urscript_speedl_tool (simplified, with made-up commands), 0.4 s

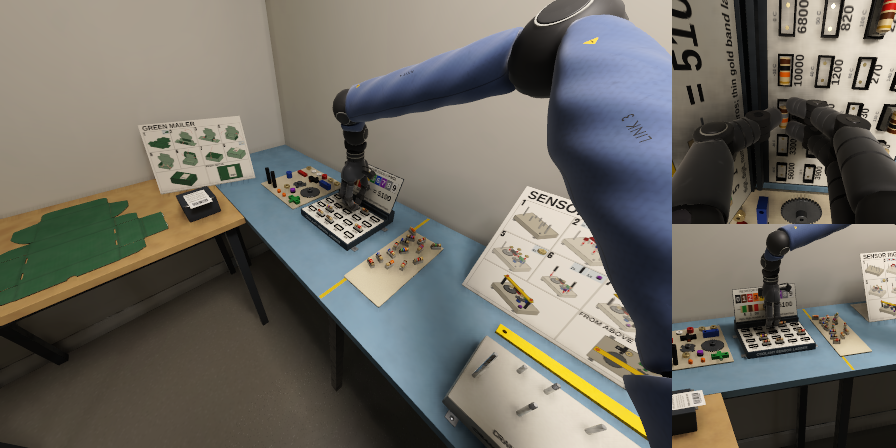R 74 483 744, 5 100 2, -77 5 -63, 3, tips 0 -13 176, 15 11 178, -15 12 177. Camera 541, 0 62 78, 100 0 0

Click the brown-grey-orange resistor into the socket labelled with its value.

speedl(in_tool([-0.002, 0.002, 0.036, 0.00, 0.00, 0.00]), a=5)
rq_move(255)
set_thumb([0.000, 0.000, 0.000])
set_index([0.000, 0.000, 0.000])
set_middle([0.000, 0.000, 0.000])
